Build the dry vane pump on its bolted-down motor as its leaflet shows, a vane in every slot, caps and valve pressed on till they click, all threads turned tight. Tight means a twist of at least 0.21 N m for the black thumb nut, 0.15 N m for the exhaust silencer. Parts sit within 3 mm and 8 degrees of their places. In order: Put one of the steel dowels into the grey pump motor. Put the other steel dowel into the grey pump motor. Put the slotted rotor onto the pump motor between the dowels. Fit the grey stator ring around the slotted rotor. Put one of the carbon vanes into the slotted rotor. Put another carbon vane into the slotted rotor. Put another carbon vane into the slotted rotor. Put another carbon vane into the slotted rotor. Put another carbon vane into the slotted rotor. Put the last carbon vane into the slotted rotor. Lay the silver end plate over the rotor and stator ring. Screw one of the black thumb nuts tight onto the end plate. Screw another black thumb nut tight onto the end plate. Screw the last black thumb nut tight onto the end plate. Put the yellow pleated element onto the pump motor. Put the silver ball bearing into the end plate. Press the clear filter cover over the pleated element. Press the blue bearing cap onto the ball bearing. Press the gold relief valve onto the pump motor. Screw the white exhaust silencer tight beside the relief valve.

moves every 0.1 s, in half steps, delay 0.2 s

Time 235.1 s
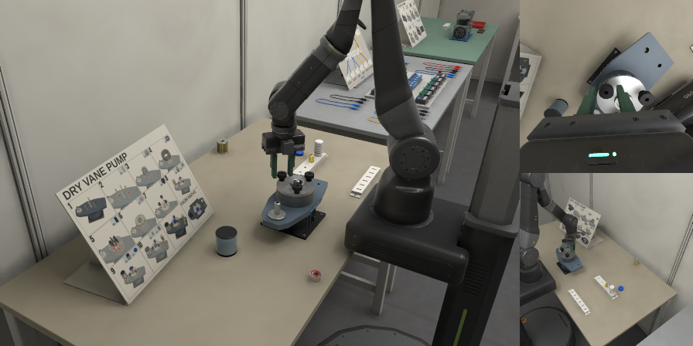C529 R516670544500600500587500549037e556532520

R500498500500384500500
R500498500500384500500
R502500499500386500500
R502500499500386500500
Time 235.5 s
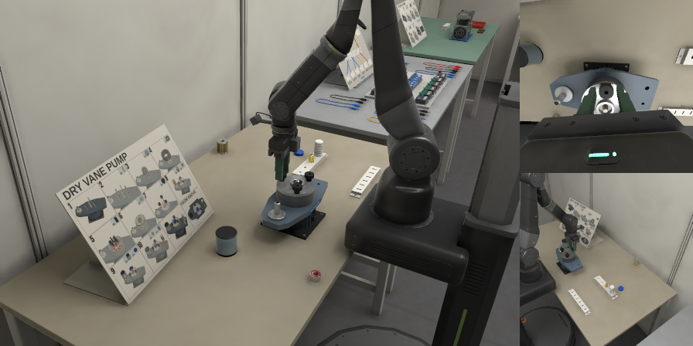C529 R515670544500600500517500599037e556532520

R502498499498384501500
R501498502498392501478
R501500502500432500500
R502500499502474499500
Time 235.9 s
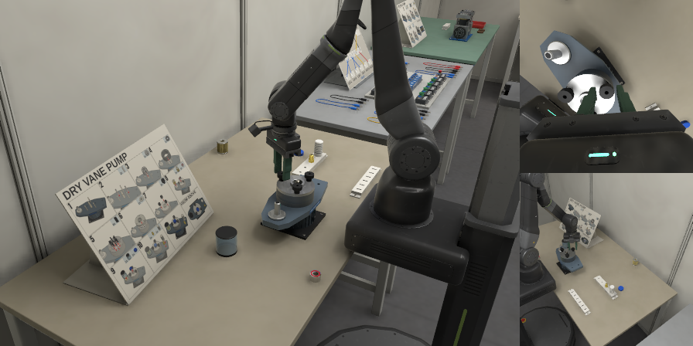C529 R516670544500600499435501576037e556532520

hold
hold
hold
hold
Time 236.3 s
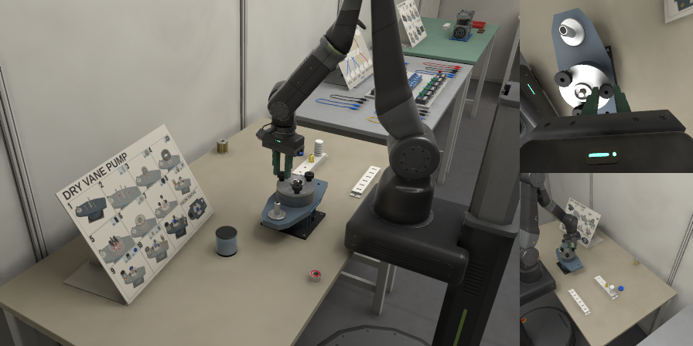C529 R516670544501600500420501561027e556532520

R502498499500548500500
R502500499500598500500
R500500500500612500500
R500500500500612500500
R500500500502614499500
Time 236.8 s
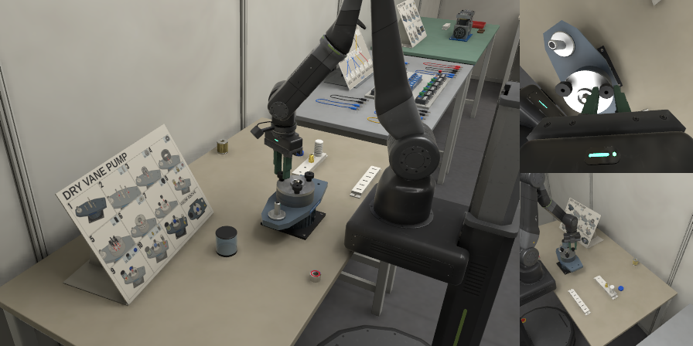C529 R516670544501600499457501590027e556532520

R500500500502614499500
R500500500502614499500
R500500500502606499500
R500500500502564499500
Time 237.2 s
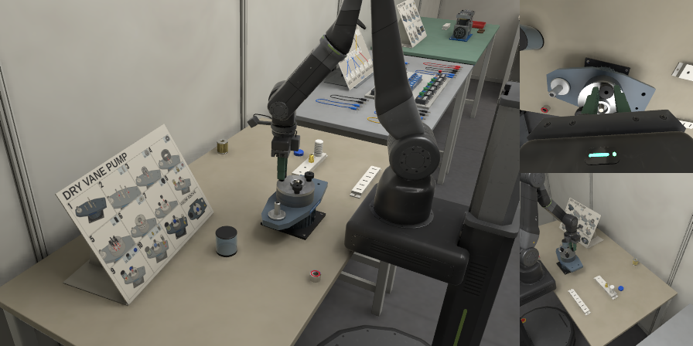C529 R516670544501600499542500591027e556532520

hold
R501500502502504499500
hold
hold
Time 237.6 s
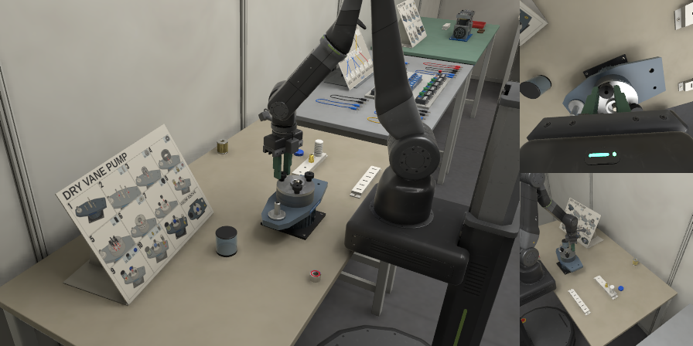C529 R516671544500600499574500568027e556532520

R501500502500516500500
R501500502502536499500
R501500502502542499500
R501498502500542500500
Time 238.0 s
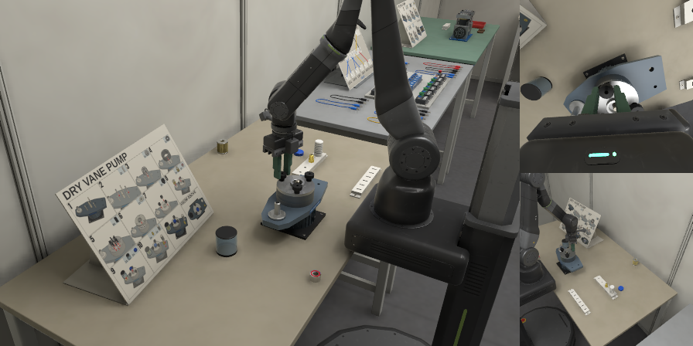C529 R516671544500600499580500560027e556532520

R501498502500544500500
R501498502502542499500
R501498502502532499500
R501498502500520500500
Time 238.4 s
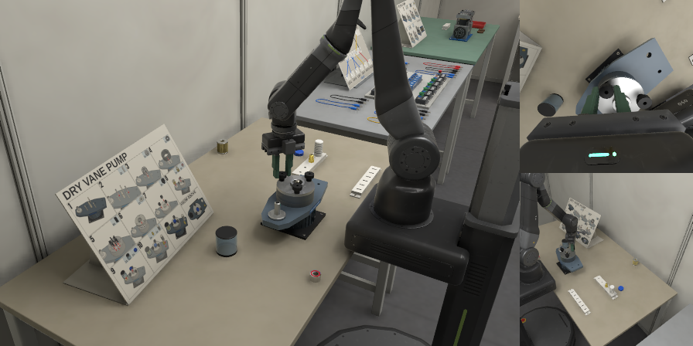C529 R516671544500600499595500532027e556532520

R501498502500516500500
R501498502500516500500
R501498502500516500500
R501498502502516499500
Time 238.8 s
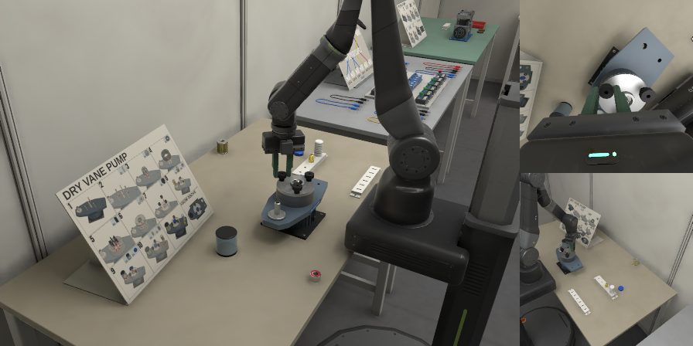C529 R516671544500600499599500517027e556532520

R502500499500498500500
hold
hold
hold
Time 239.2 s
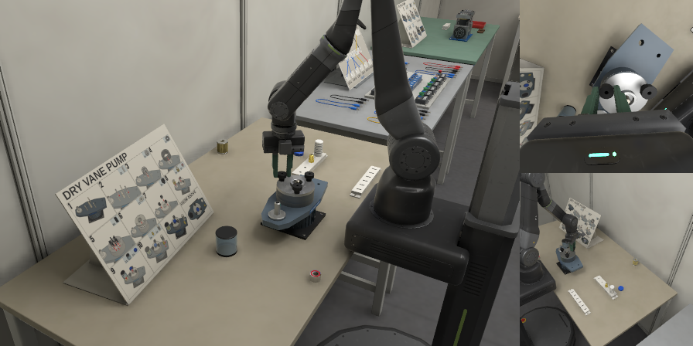C529 R516671544500600499599500512027e556532520

hold
R502500499500516500500
R502500499500534500500
R500500500500542500500
R501500502500542500500
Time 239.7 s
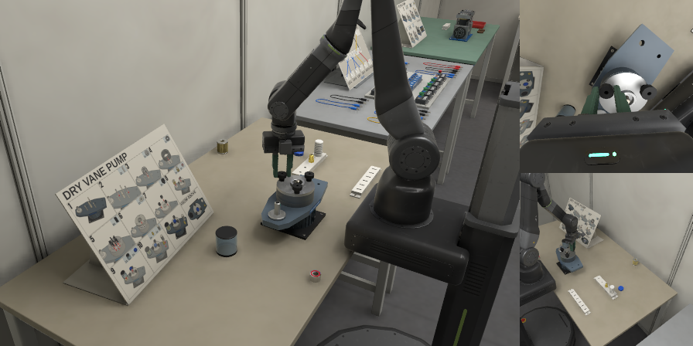C529 R516671544500600499600500505027e556532520

R503500501500542500500
R502500499500542500500
R502500499500542500500
R502500499500540500500
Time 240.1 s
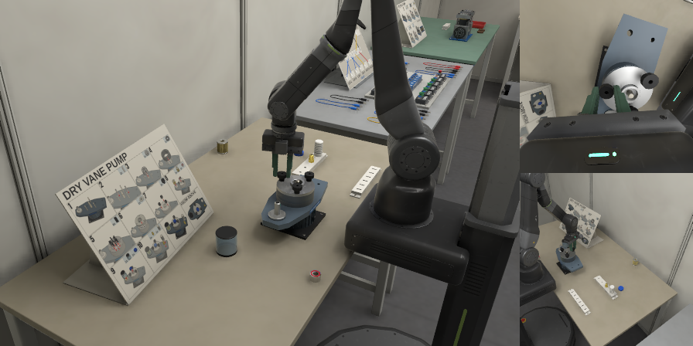C529 R516671544500600499597500474027e556532520

R502498499500526500500
hold
hold
hold
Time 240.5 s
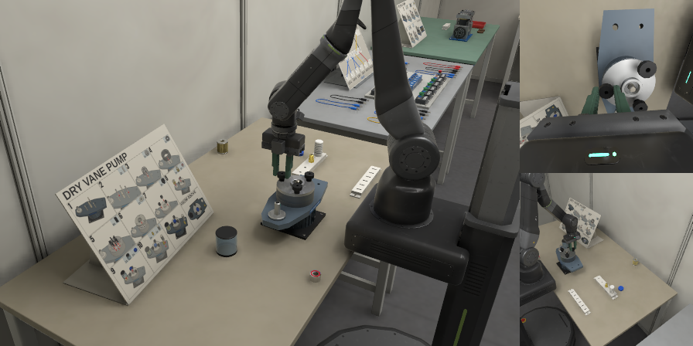C529 R515671544500600499589500454026e556532520

hold
R503498501500502500511
hold
hold
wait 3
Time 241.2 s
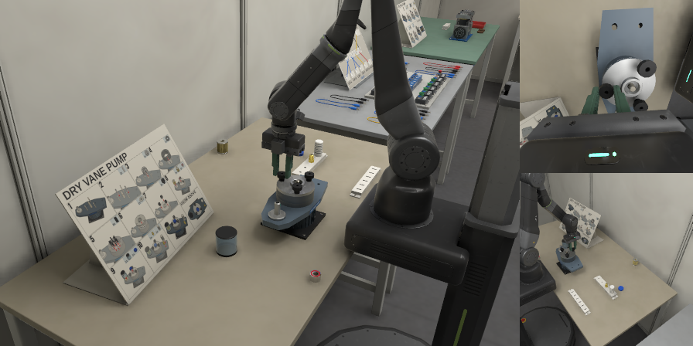C529 R516671544500600499589500454034e556532520

R500488500
R501468502
R489460523500494500500
R472466560500482500500
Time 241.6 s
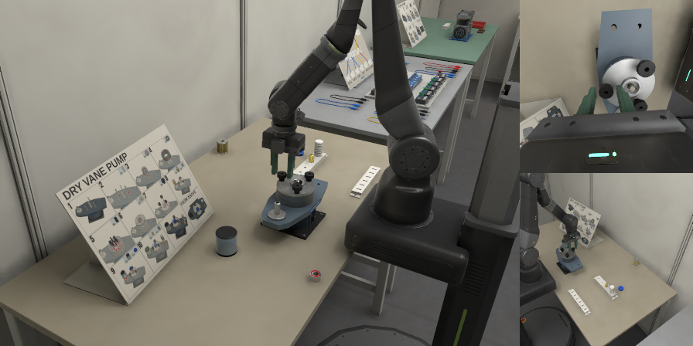C529 R516670544500600499588499453037e557532520

R457486591500472500525
R450508602500464500500
R451522603502460499500
R451524603502460499500
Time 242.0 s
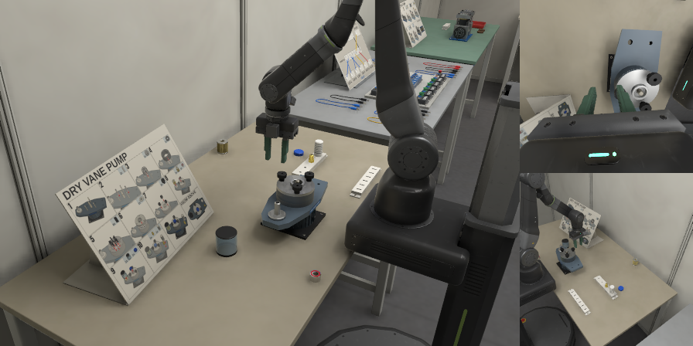C529 R510663556500600499594500465037e558532525

R451524603502462499500
R451526605503464501500
R451526603501464502500
R453524603501464502500
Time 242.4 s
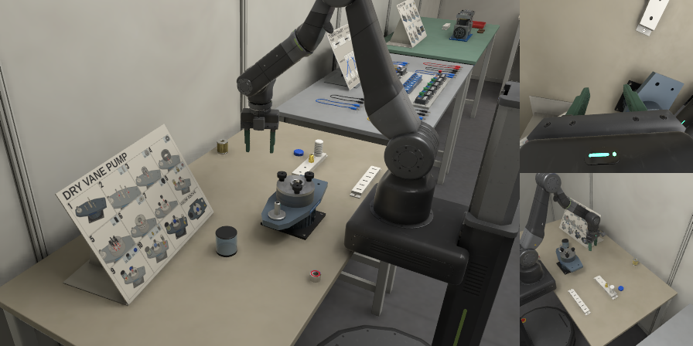C529 R497669582501600499600499498062e541543542

R453524603503464501500
R451524603502464499500
R450526602500464500500
R450526602501464502500
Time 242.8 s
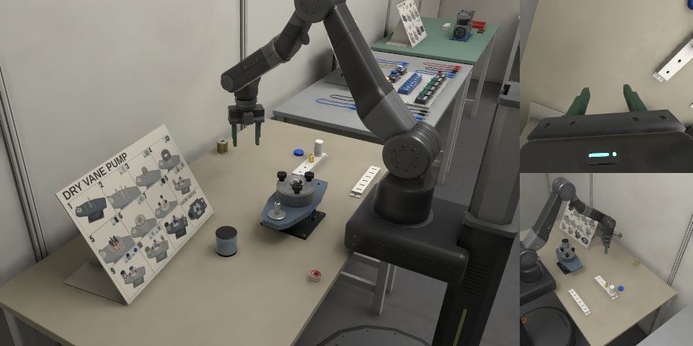C529 R486674606501600500597500525062e531557556

R450524602503464501500
R452524601503464501500
R453522598501466502500
R457520591501468502500
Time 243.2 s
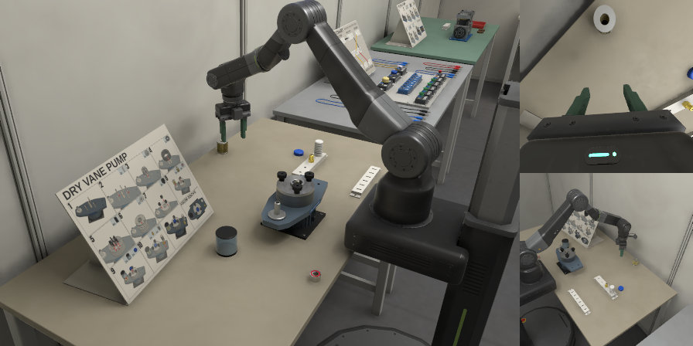C529 R476680626501600500588499548062e525570567

R465518571501474502500
R476512546503482501500
R487504524503490501500
R496498508
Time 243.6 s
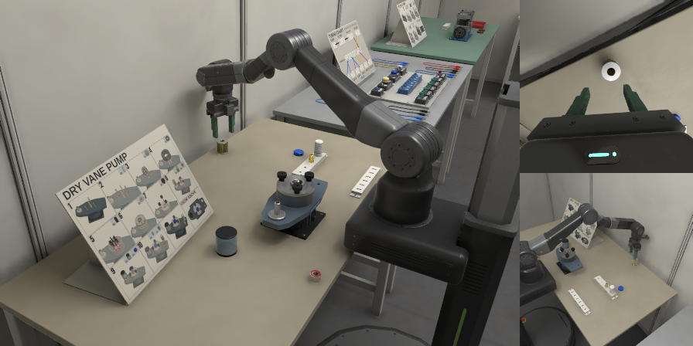C529 R465685647500600499572500569062e518593579

hold
R501498497
hold
hold
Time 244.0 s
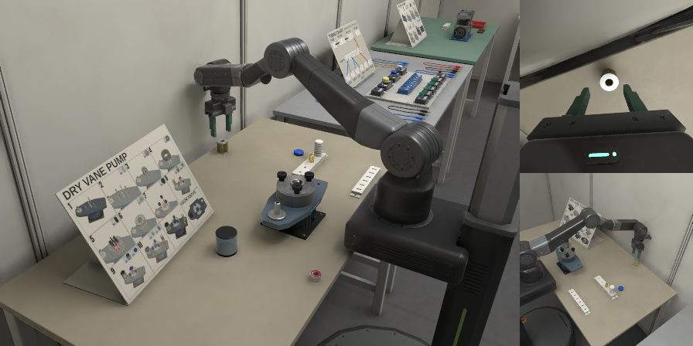C529 R464685649500600500570500571062e518595580

hold
hold
hold
R501496496
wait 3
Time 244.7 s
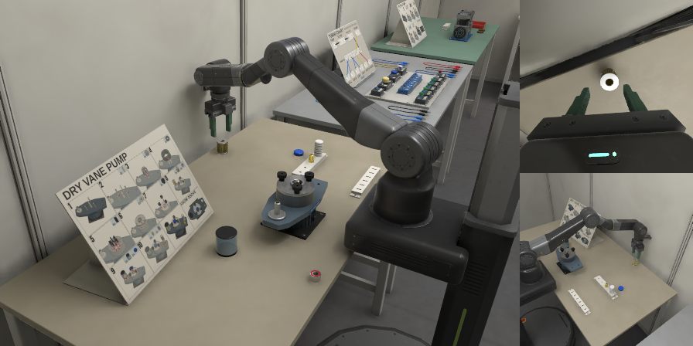C529 R464685649500600500570500571062e518595580

R503516503
R506534506
R506548506
R503550503500502500500
R502542499
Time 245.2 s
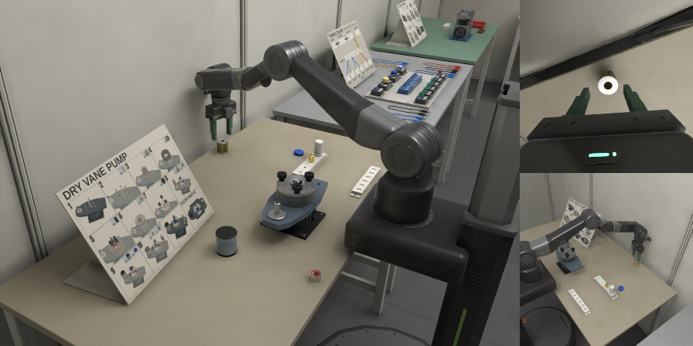C529 R465690650500600500570500571062e518597581

R501530497500500500500
R501514497
R501504497
hold
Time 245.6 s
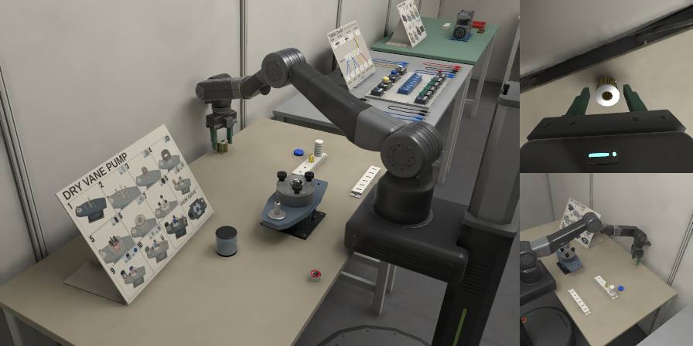C529 R465699650500600500571500571062e517603583

R501498497500500500468
hold
hold
hold
hold
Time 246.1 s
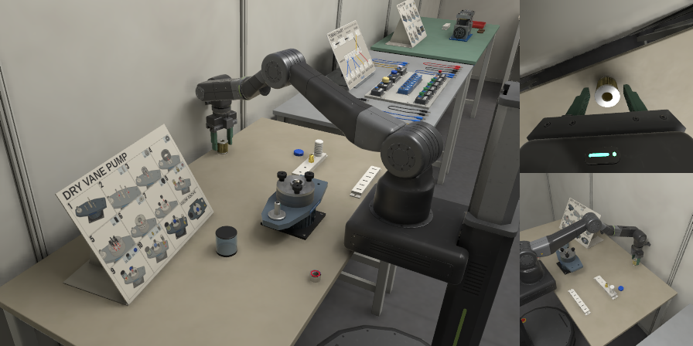C529 R465699650500600500571500571050e517603583

hold
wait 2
R504474492
R507452478
R520442440500498500500
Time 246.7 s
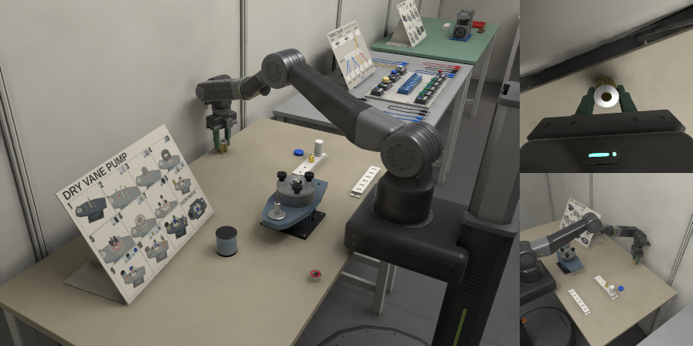C529 R465699650500600500571500571041e517603583

R531446405500494500500
R538454388500492500500
R542466382499494498500
R541472380499494498500
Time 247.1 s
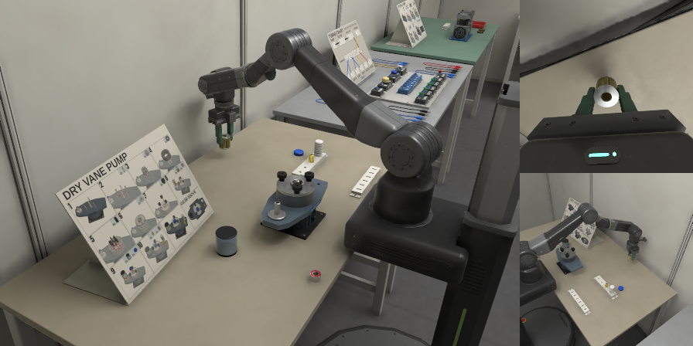C529 R470687635499600500569500573041e522578571

R540472381499492498500
R540472381500492500500
R540472381498494501500
R542470382497494499500
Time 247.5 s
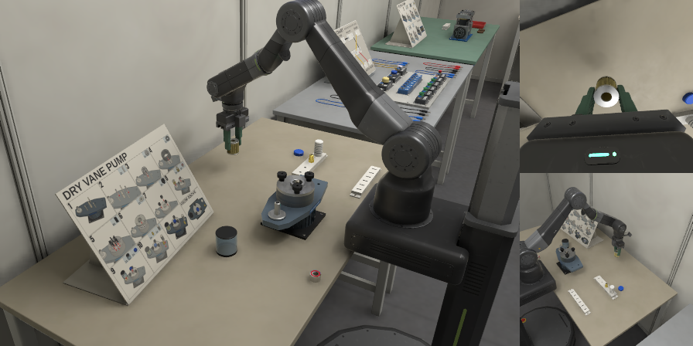C529 R479681609500600501565499576041e528559556

R540472383499494498500
R540472381500494500500
R540472381498494501500
R542472382497494499500
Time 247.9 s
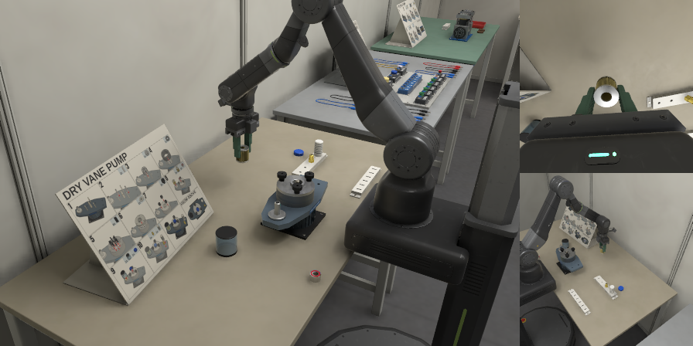C529 R488675583500600501561499579041e536546540

R540472383499492498500
R540472383500492500500
R540472383498494501500
R540472383498494501500
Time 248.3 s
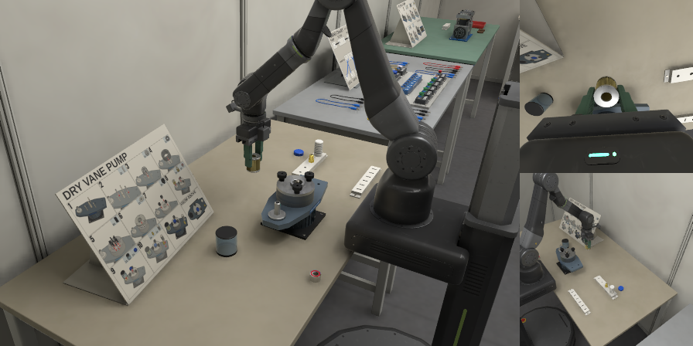C529 R496670560500600501557499582041e544539528

R539474385497494499500
R536478395497492499500
R530486409498492501500
R525500424
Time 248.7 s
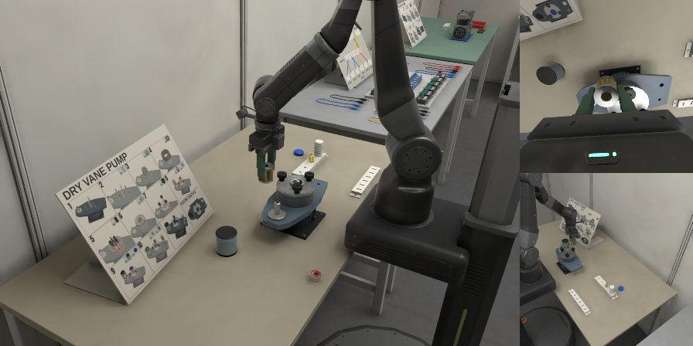C529 R506663531500600501553499585040e561531513

R519514439
R510524461
R505530484
R501520496
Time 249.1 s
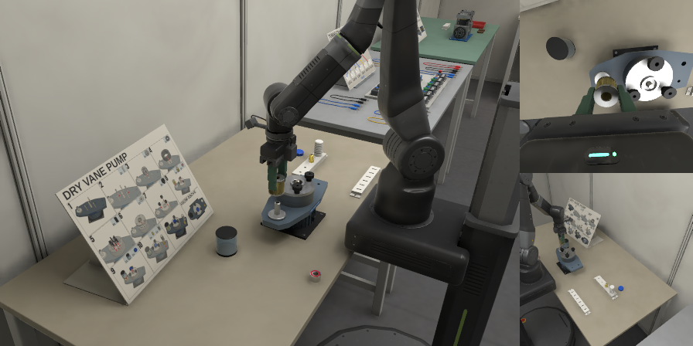C529 R511664517500600500550500586040e564530508

hold
R500498500500498500500
hold
R501500502500500500500
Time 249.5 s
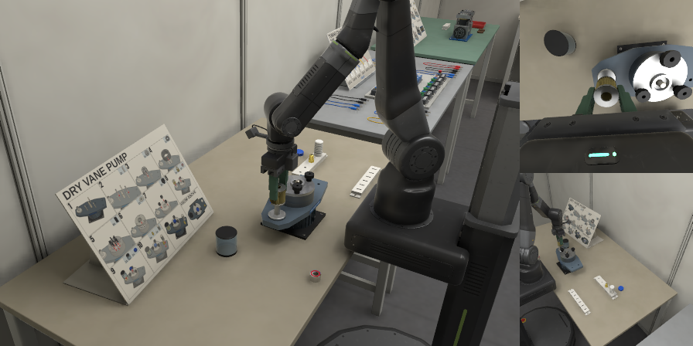C529 R512668514500600500550500586040e560531507

hold
R501502502
R501504502
R503508501
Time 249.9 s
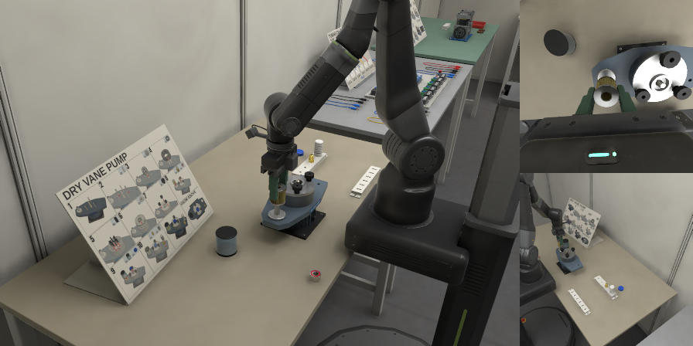C529 R512668514500600500550500587040e560531507

R502510499
R502510499
R503510501
R501510502
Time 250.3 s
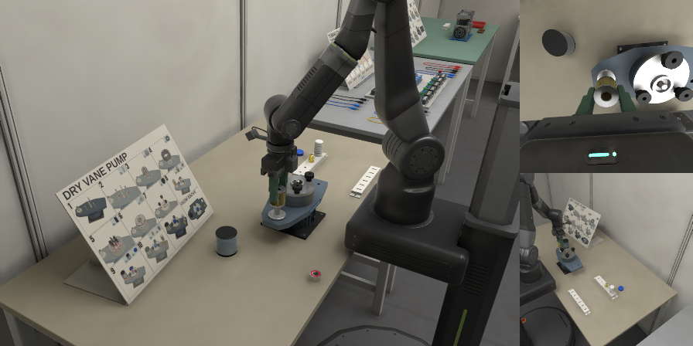C529 R512670514500600500550500587040e557532506

R501510502
R502510499
R502510499
R503510501
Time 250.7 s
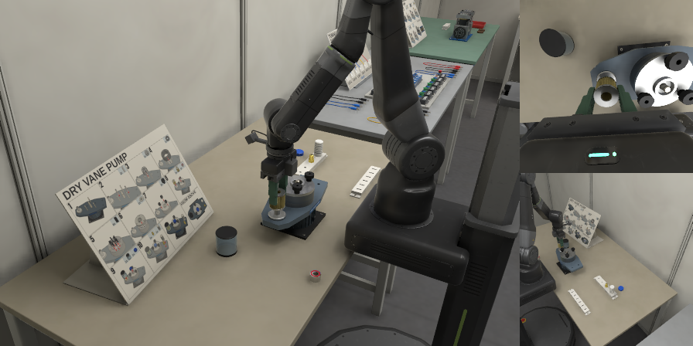C529 R512673515500600500550500587040e555533506

R503510501
R500510500
R500510500
R503510501
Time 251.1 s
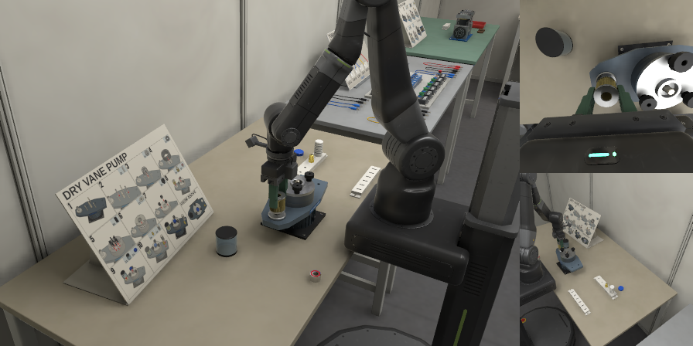C529 R512675515500600500550500587040e552534505

R503510501
R500510500
R500506500
hold
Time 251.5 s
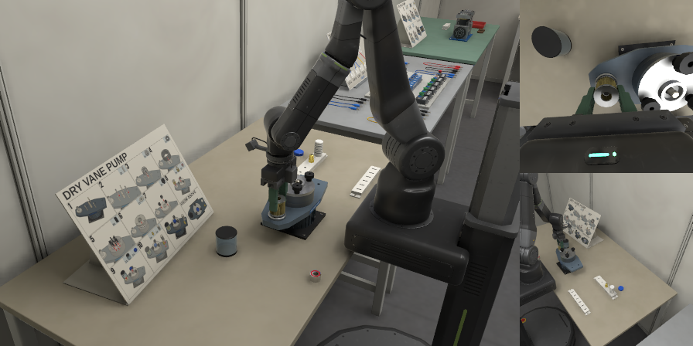C529 R512678515500600500550500587040e549535505

hold
R500500500
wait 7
R500500500500500500514
hold
hold
hold
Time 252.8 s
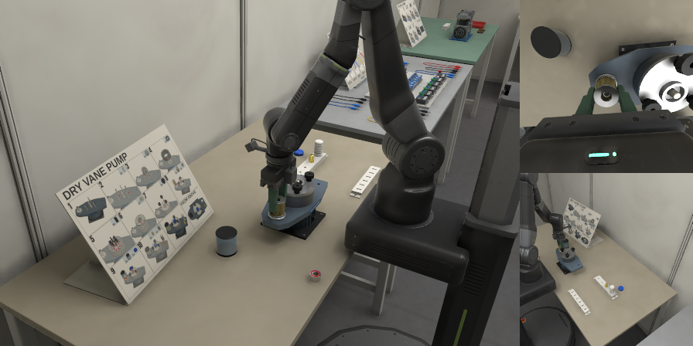C529 R512678514500600500550500587043e549535505

R503496501
R504476501
R506454498
R514432480
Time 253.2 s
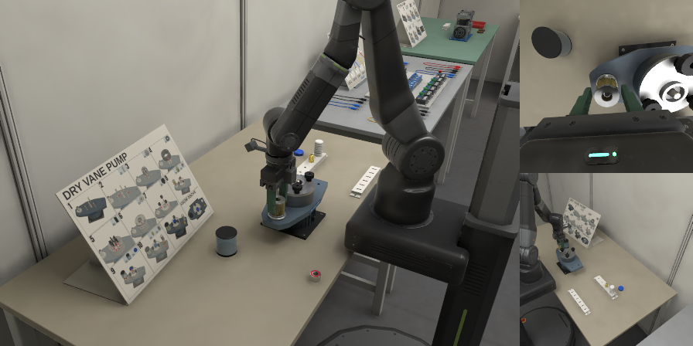C529 R512676514500600500550500587054e552534505

R525424456500494500494
R536462437500462500500
R541514429500430500500
R544550419499420498500
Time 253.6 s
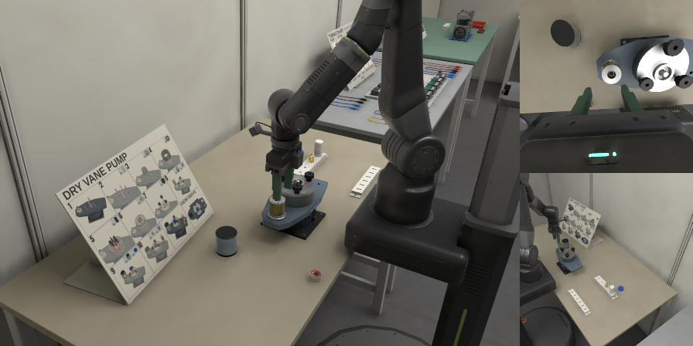C529 R517663506500600500539500592054e569528505

R548570412499424498500
R550578411497428499500
R549578414497432499500
R539568429498442501500
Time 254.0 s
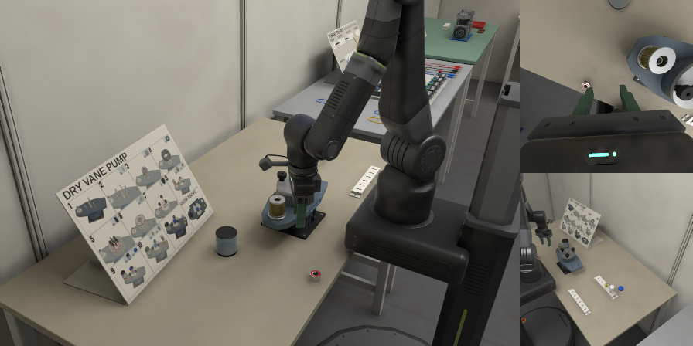C529 R527677487500600501482499598048e562533491

R530554452498456501500
R519544470498474501500
R511538483
R506522494
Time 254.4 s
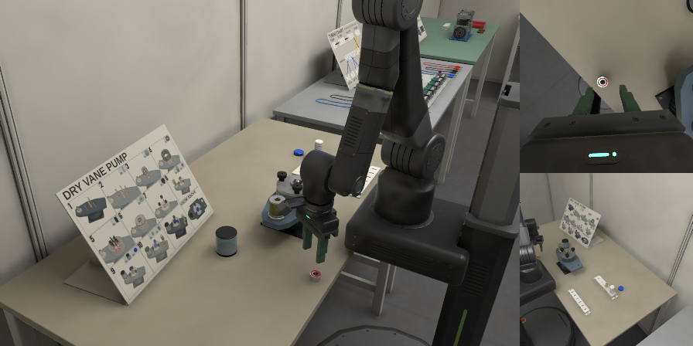C529 R533689475499600501451499587048e555541473

R504508499
hold
R501500502
hold
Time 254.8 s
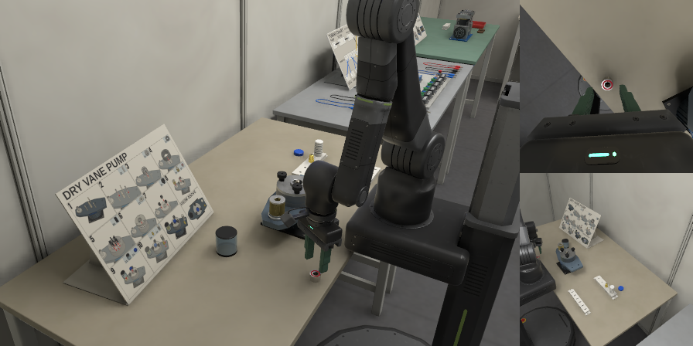C529 R534693474500600500450500587048e553543470

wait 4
R499500504
hold
hold
hold
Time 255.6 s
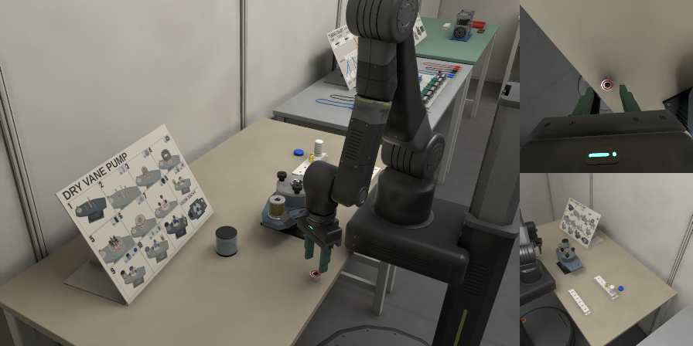C529 R534693474500600500450500587048e553543470

R501510504
R502522506
R502532506
R503538508499500498500
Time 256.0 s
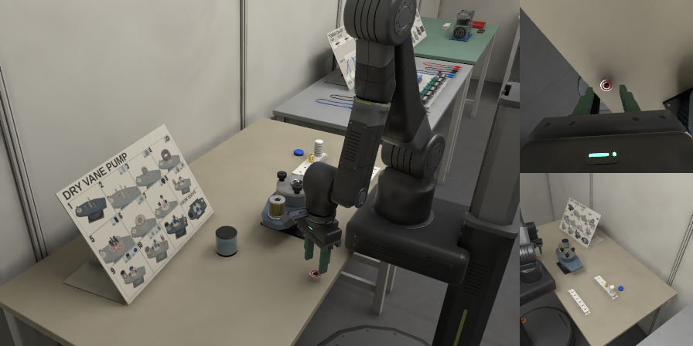C529 R534695474500600500450500587048e550546468

R502530506
R501518502
R502508499
hold
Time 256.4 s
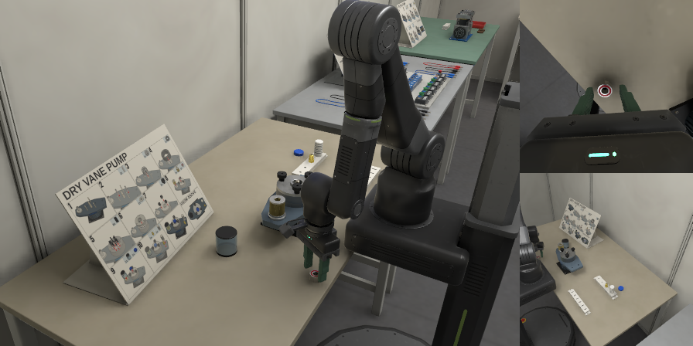C529 R534702475501600500450500587048e544552463

hold
R501500502500500500468
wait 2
R501498502
hold
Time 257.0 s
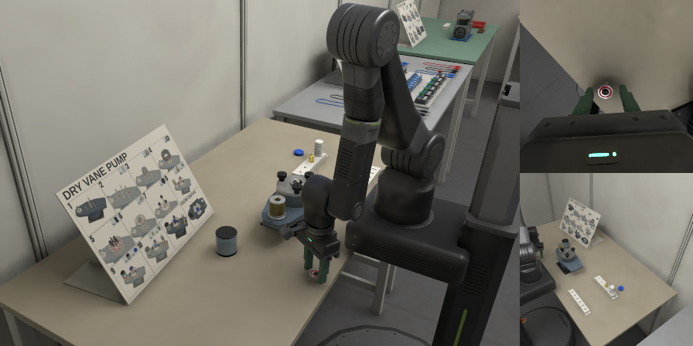C529 R534702475501600500450500587045e544552462

hold
hold
hold
R501478502
R501452504
